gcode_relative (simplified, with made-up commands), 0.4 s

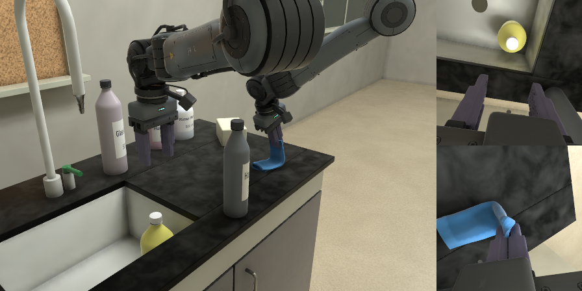R 259 -289 77, -7 -38 -92, -18 -91 38, 6. L 295 162 179, 0 0 -100, 0 -100 0, 55. Base. Camera -273 632 503, 59 -71 -39, -77 -64 0

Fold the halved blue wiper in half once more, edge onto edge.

T1 G91 G1 X7.8 Y42.9 Z-18.2 A-14.3 B2.5 C-0.3 S2.5
